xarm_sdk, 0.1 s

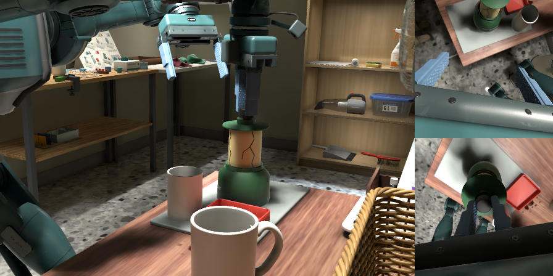R 530 13 179, 0 1 -100, 56 -83 -1, 25. L 413 149 221, 32 -38 -87, -76 -65 0, 110. Camera 618 -770 318, -19 95 -24, 98 20 2
right.set_servo_cartesian([530.0, 13.4, 179.3, -179.7, -0.1, 33.8])
right.set_gripper_position(194)
left.set_servo_cartesian([412.5, 148.8, 221.3, -179.9, -29.6, -49.8])
left.set_gripper_position(850)

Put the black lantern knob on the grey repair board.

right.set_servo_cartesian([530.4, 12.4, 179.3, -179.6, -0.2, 33.8])
right.set_gripper_position(287)
left.set_servo_cartesian([412.6, 148.8, 221.3, -179.9, -29.6, -49.8])
